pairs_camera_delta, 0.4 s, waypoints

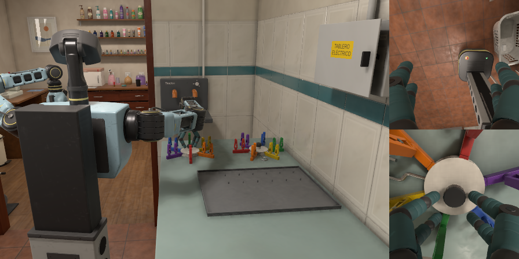R -30 77 1628, 1 96 28, -95 10 -30, 39, tips 19 -27 131, 19 28 131, -19 27 131, -19 -27 131. L -633 -46 1435, 1 96 28, 100 2 -10, 112, tips 19 66 131, 19 -66 131, -19 -66 131, -19 66 131. Base. Camera 582, -1 -96 -28

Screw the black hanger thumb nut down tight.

R: position x=-13 y=+5 z=-14 rotation rx=-0.4 ry=-60.9 rz=-17.8 grip=-1 thumb thumb_x=+0 thumb_y=+0 thumb_z=+0 index index_x=+0 index_y=+0 index_z=+0 middle middle_x=+0 middle_y=+0 middle_z=-1 ring ring_x=+0 ring_y=+0 ring_z=-1 | L: position x=+0 y=+0 z=+0 rotation rx=+0.1 ry=+0.0 rz=+0.0 | base forward=+0 left=+0 turn_left=+0.0
